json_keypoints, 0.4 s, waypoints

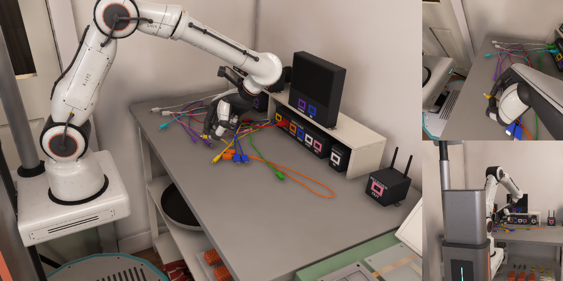R 465 -39 926, -51 -14 -85, 13 96 -23, 0, tips 24 53 154, 27 78 156, 9 64 89, -15 61 80, -31 59 72. Base. Camera 55 -946 1504, 36 78 -51, 91 -42 -1
{"arm": {"points": [526.0, -22.6, 1028.5, 463.7, -48.8, 928.8, 466.3, -29.6, 924.1], "thumb": [24.0, 53.2, 154.2], "index": [27.3, 77.8, 156.4], "middle": [9.3, 64.2, 89.5], "ring": [-14.5, 61.0, 80.0], "little": [-31.0, 59.4, 72.5]}, "base": [0.0, 0.0, 0.000]}

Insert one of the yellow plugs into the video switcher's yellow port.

{"arm": {"points": [554.6, 2.3, 1041.2, 487.8, -15.3, 942.5, 497.8, 0.4, 935.0], "thumb": [29.0, 81.2, 136.2], "index": [32.3, 50.8, 136.4], "middle": [9.5, 64.4, 89.3], "ring": [-15.0, 61.5, 79.4], "little": [-30.1, 59.3, 72.9]}, "base": [0.0, -0.6, 0.000]}
